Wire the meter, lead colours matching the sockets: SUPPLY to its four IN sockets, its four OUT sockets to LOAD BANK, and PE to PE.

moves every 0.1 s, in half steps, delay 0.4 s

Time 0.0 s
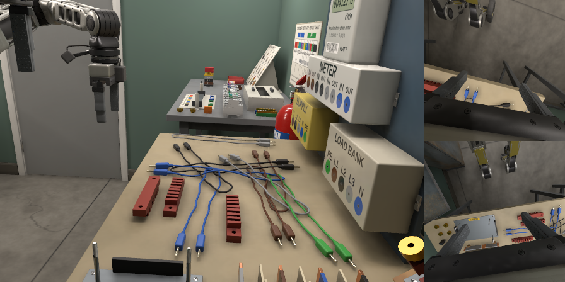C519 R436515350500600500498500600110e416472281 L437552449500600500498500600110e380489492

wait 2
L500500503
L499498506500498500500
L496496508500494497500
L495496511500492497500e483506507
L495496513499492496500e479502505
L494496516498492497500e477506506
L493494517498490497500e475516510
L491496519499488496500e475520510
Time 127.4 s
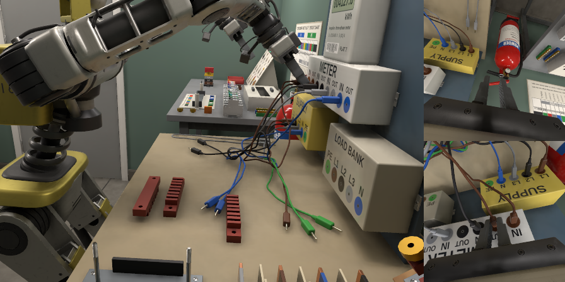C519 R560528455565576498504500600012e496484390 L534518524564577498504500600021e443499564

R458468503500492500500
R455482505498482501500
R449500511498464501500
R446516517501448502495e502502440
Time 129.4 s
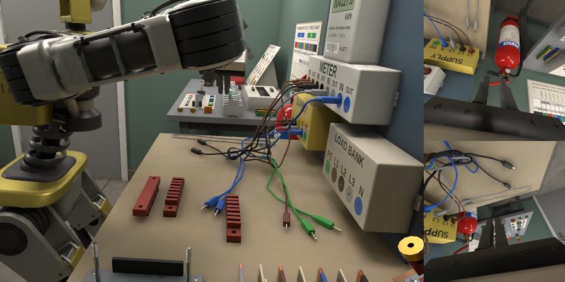C519 R509537466505576564400500508006e499501359 L534518524564577498504500600021e443499564

R471600504500446500497
R483598500502448499500
R489580498502456499500
R494556499499468498500
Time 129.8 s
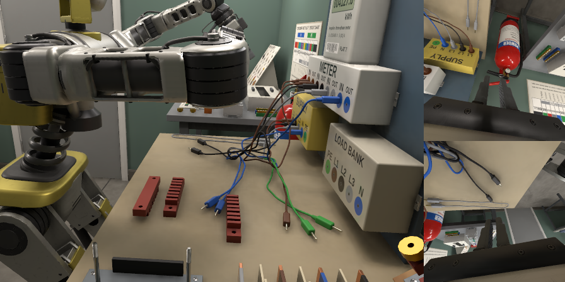C519 R497549467477576560406500465009e502515363 L534518524564577498504500600021e443499564

R497530500499484498500
hold
hold
hold
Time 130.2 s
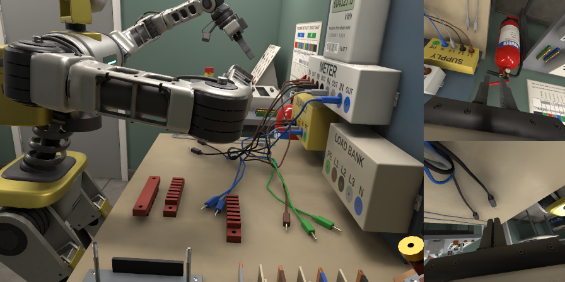C519 R493569468456576548426500433002e503529370 L534518524564577498504500600021e443499564

R500508500500504500519
R497518500500508500500
R497524500e498504494
R500526500
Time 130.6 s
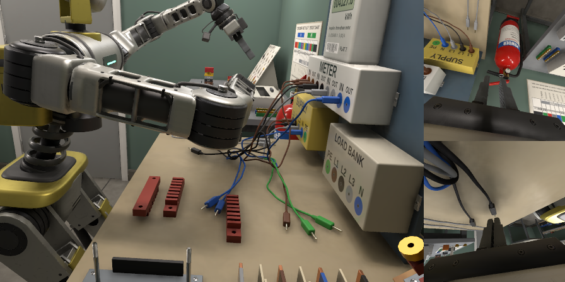C519 R492573467453576545431500428002e503531372 L534518524564577498504500600021e443499564

R503524500
R500522500
R500522500
R502518503499500498479
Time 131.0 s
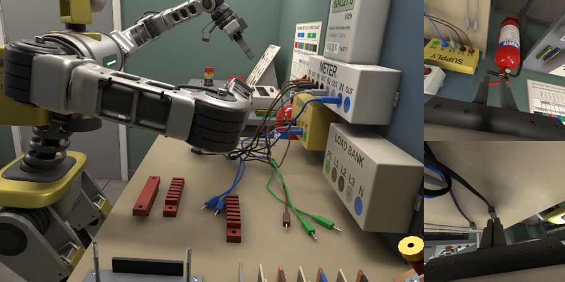C519 R492576467455576546428500430002e502532371 L534518524564577498504500600021e443499564

hold
hold
hold
hold
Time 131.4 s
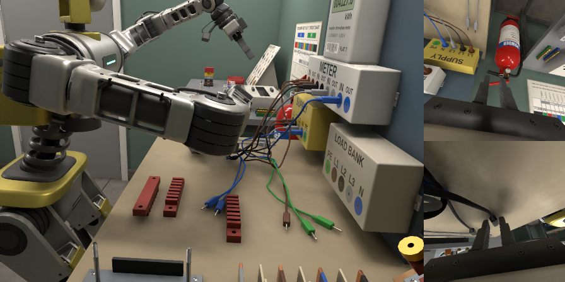C519 R492580467455576546428500431021e502534371 L534518524564577498504500600021e443499564

hold
R504472499500504500500
R507446500500512500500
R510442500500526500500
R516446501501542502500e498462462
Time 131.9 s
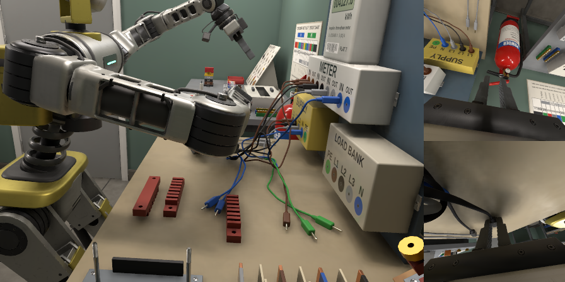C519 R492581468455577546428500430012e502534372 L534518524564577498504500600021e443499564

R524438503503554500500e497450461
R530430501503560500500e495436462
R532426500501562502500
R532424497501562502500
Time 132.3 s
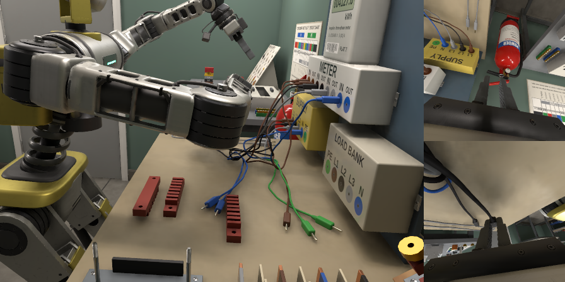C519 R493572468460577550422500438012e502529369 L534518524564577498504500600021e443499564

R532422497503562500500
R533424494503562500500
R533428494503562500500
R531432492501562502500
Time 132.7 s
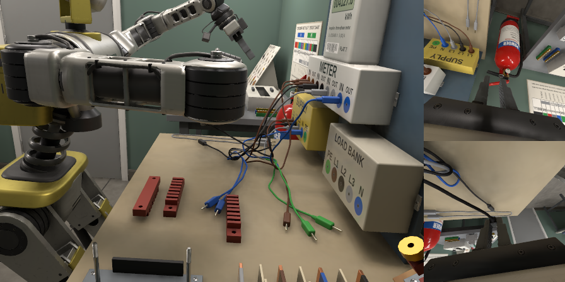C519 R499557468485576564403500477012e501516361 L534518524564577498504500600021e443499564

R529442489501562502500
R528452485502564499500e483436522
R535456473502564499500e481440518
R543456457502562499500e480450507
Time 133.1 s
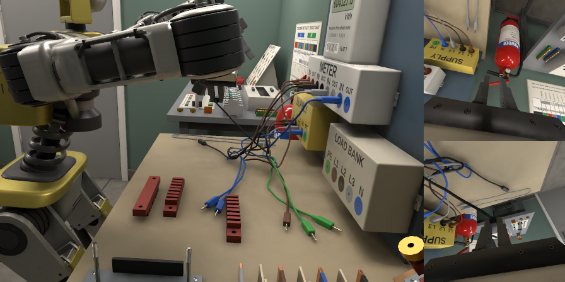C519 R506541466516574565403501523012e498501359 L534518524564577498504500600021e443499564

R551468437502562499500e481464494
R553482423502562499500e482476488
R553494426502562499500e486480498
R551500434500562500500
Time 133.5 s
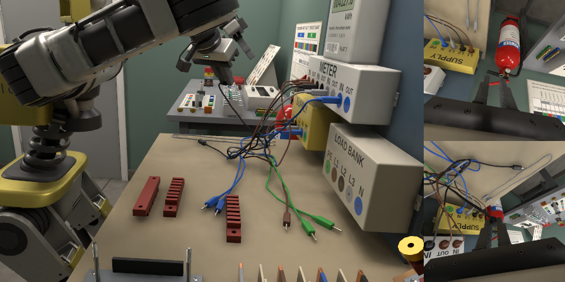C519 R513529463544574551424501564012e495487363 L534518524564577498504500600021e443499564

R563504443500552500500
R577506450499542498500
R590510461499536498500
R593510476502530499500e515512528
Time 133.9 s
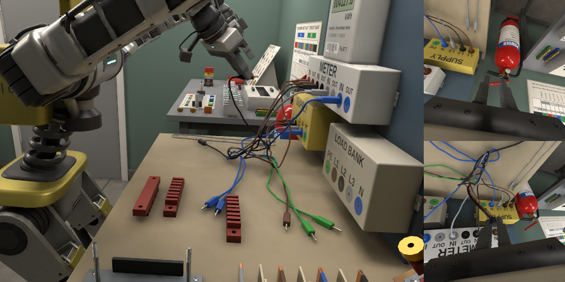C519 R525524448563573527461500592012e491481361 L534518524564577498504500600021e443499564

R578512486502520499500
R554512493
R528508498
R510502500
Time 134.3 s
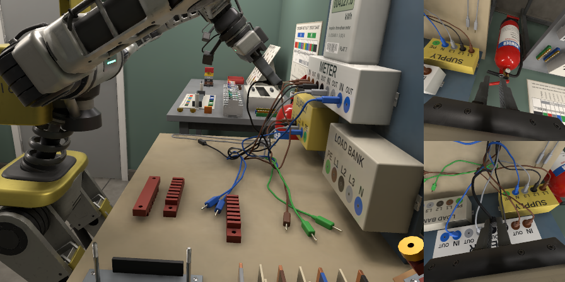C519 R541526437569572504494500600012e493482364 L534518524564577498504500600021e443499564

hold
hold
hold
hold
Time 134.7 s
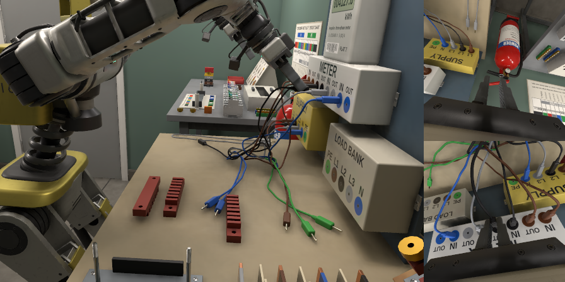C519 R553528435569572498503500600012e495484367 L534518524564577498504500600021e443499564

R503500500498500501500
R507500500
R513500501
R517500500
R523500498
R529500499
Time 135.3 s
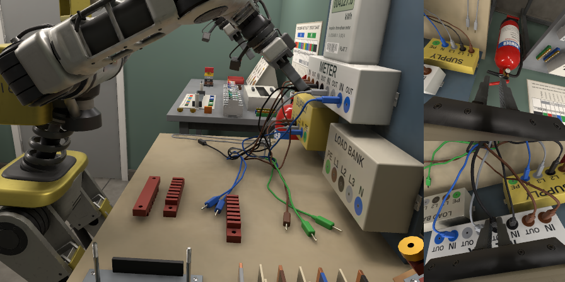C519 R554528435569572498503500600012e495484367 L534518524564577498504500600021e443499564

R534500500
R537500501502500499500
R532500500
R524500500
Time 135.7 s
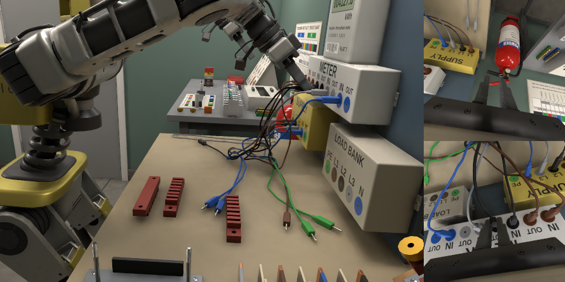C519 R557528435569573497503501600012e496485368 L534518524564577498504500600021e443499564

hold
hold
R511500502
R501500502e495492496
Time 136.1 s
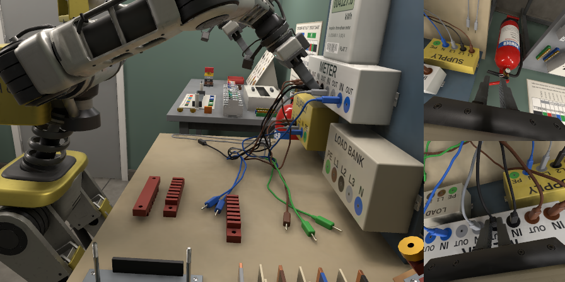C519 R560528435567574497503501600012e497487370 L534518524564577498504500600021e442499564

R498500501
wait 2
R500500503500500500510
hold
R496496501
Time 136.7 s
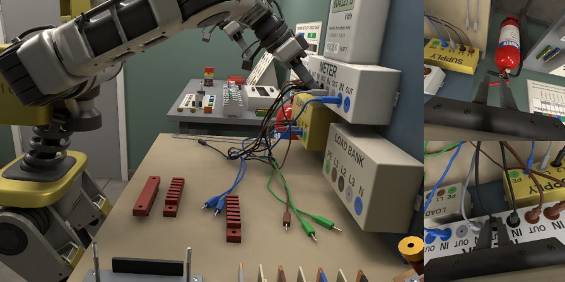C519 R560528435568573497504500600012e496486369 L534518524564577498504500600021e443499564

R483482500
R469466498
R466466483500506500500
R469476460500514500500
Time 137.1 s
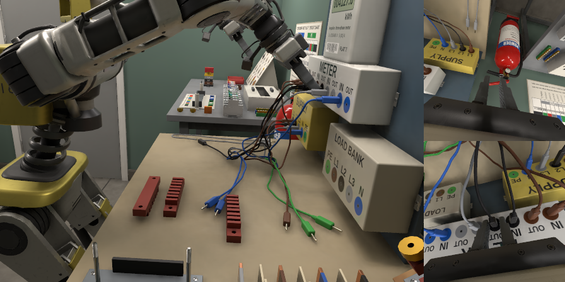C519 R560528435569573497504500600022e496486369 L534518524564577498504500600021e443499564

R473490431501524502500
R476502407500532503490e477490450
R476508394500536503500e475492447
R475506392500536503496e475498444
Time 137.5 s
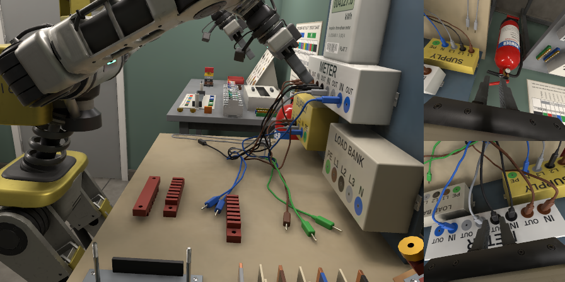C519 R555522433569573496505500600022e494483367 L534518524564577498504500600021e443499564

R474506394500536503500e475502444
R474510398500536503500e474506450
R479516407501538502500e479510456
R482526415501538502500e485512464
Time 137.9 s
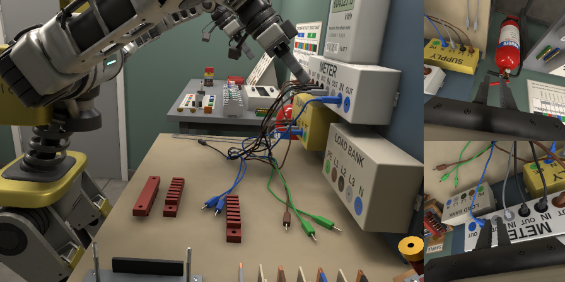C519 R549522415565573482527500596012e489481357 L534518524564577498504500600021e443499564

R487542426501534502500
R492562437500532503503
R502584454500530503503
R508598473501526502494
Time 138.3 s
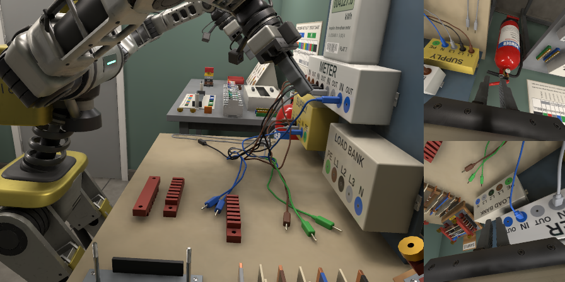C519 R544524395558574468549500587009e484482346 L534518524564577498504500600021e443499564

R511604485500522500500e529536516
R513604491500522500500
R513602494501522502500
R512600496503520500500
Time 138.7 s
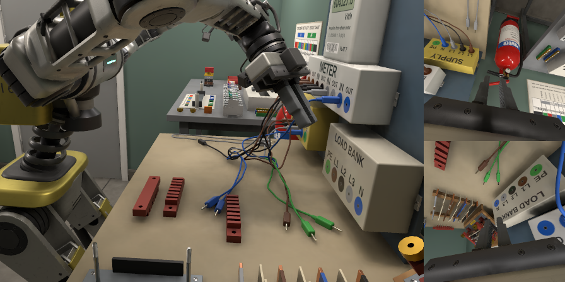C519 R542537379546576453571500570012e484488341 L534518524564577498504500600021e442499564

R509580496502516499500
R506556498500512500500
R503528500
hold
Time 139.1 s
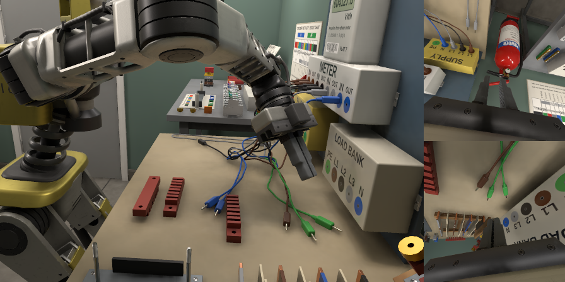C519 R545560376536576446582501557002e491498345 L534518524564577498504500600021e443499564

L500500500
hold
hold
R500500500
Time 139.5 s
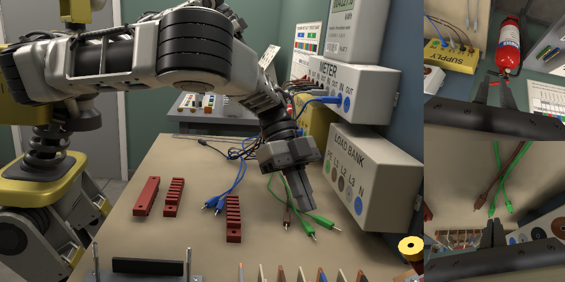C519 R546573376531576443587500549002e495505349 L534518524564577498504500600021e443499564

R501504494500506500525e502494506
R502514489500518500500e506502513
R502520489500520500500
R498528494
R499526498
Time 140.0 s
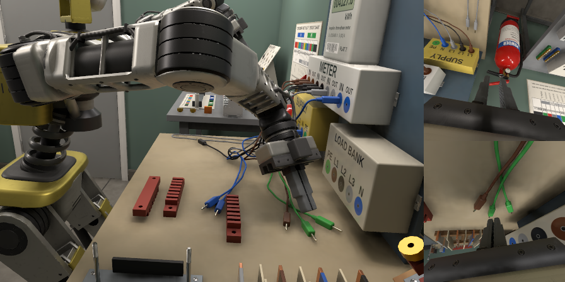C519 R546573376531576443587500549002e495505349 L534518524564577498504500600021e443499564

R500522500
R500514500
R500508500
hold
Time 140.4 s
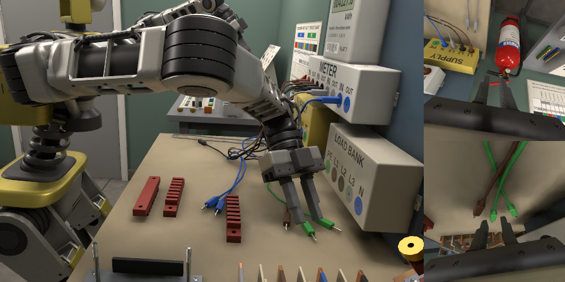C519 R546578374525576441592500539027e497507351 L534518524564577498504500600021e443499564

hold
R501498502500500500473
hold
R500500500
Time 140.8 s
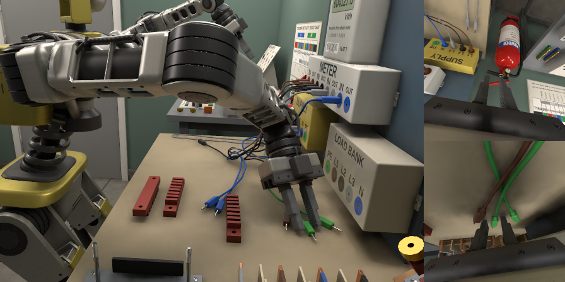C519 R547581374525576441592500540027e497509351 L534518524564577498504500600021e443499564

hold
hold
hold
R487480502500504500500
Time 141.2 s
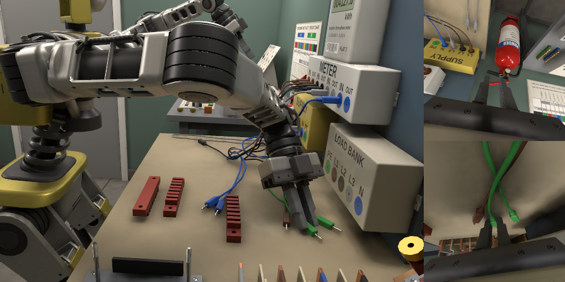C519 R547580374525576441592500540012e497509351 L534518524564577498504500600021e443499564

R476462505500510500500
R467466506500518500500
R459482504500528500500
R453492506500532500500
R451498507500532500500e505500511
R454500508500532500500
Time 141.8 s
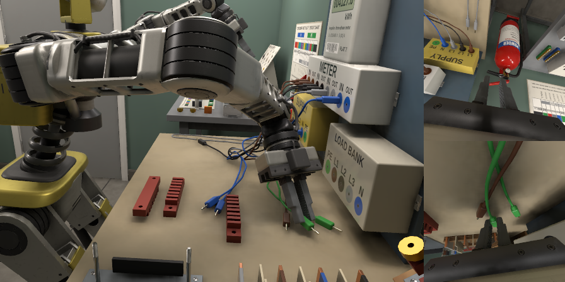C519 R544576375524576440593500537012e496507351 L534518524564577498504500600021e443499564

R460502506500532500500
R465510505501524502500e504500509
R467518506500516503500e505492514
R475526506500512500500e504500509
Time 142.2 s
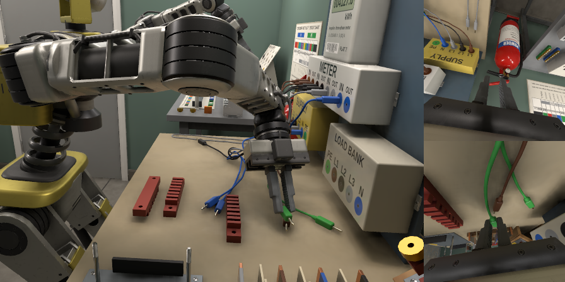C519 R534574376510576436599500515012e497506351 L534518524564577498504500600021e443499564

R481530504500508500500
R488520501
R497508500500500500511
hold
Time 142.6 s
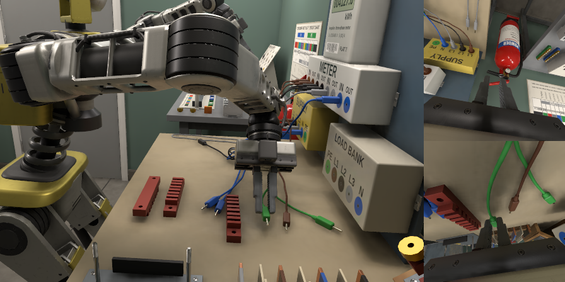C519 R526576377497576436600501497012e498506353 L534518524564577498504500600021e443499564

hold
hold
R501494502
R504472502
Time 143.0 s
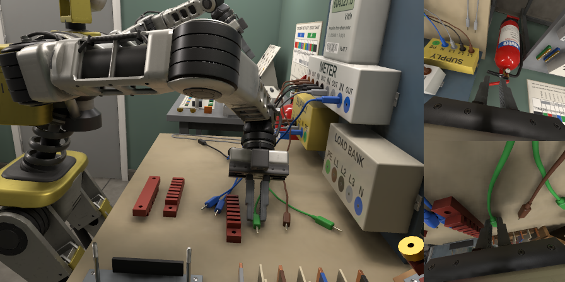C519 R524580378495576436600500493012e498508354 L534518524564577498504500600021e443499564

R512454504500498500496
R539464509500486500500
R565484515500474500497
R566496514500474500500
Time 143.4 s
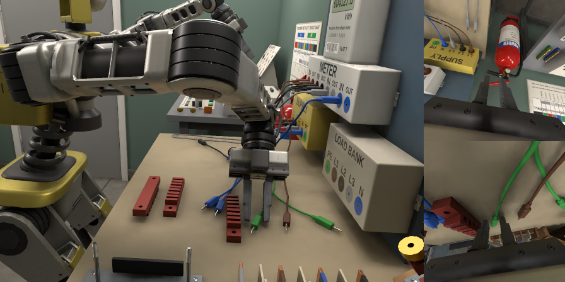C519 R524580378495576436600500493023e498508354 L534518524564577498504500600021e443499564

R550500511500480500500
R526502506
R510502503500496500500e501496504
Re500492503
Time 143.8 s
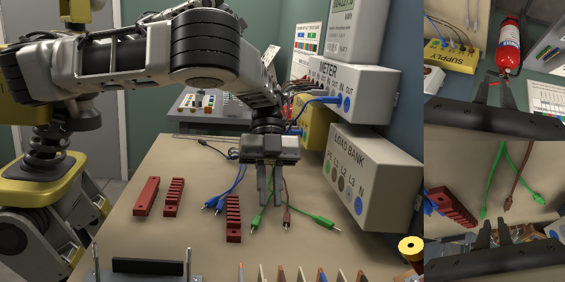C519 R532573380502576436600500503016e498505356 L534518524564577498504500600021e443499564

hold
hold
R499508498500500500513
R498518497
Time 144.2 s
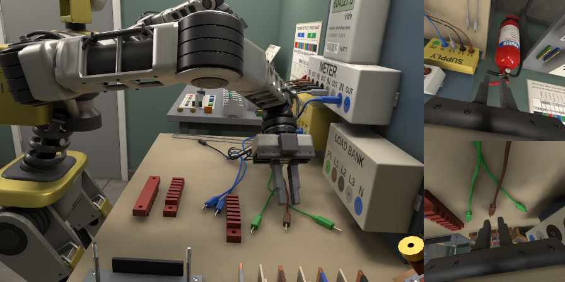C519 R539573381507577436599501512016e500505359 L534518524564577498504500600021e443499564

R499526498500502500500
R500528500
R500524500
R500520500
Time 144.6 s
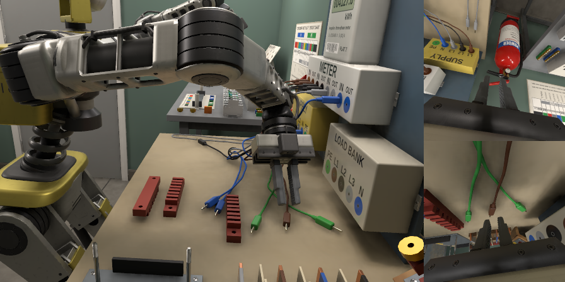C519 R539573381508576436599501513024e500505359 L534518524564577498504500600021e443499564

R500510500
hold
hold
R500500500500500500471
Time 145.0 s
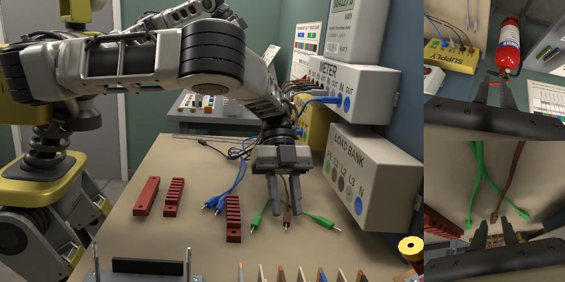C519 R538579381507576436599501512029e500508360 L534518524564577498504500600021e443499564

hold
hold
hold
hold
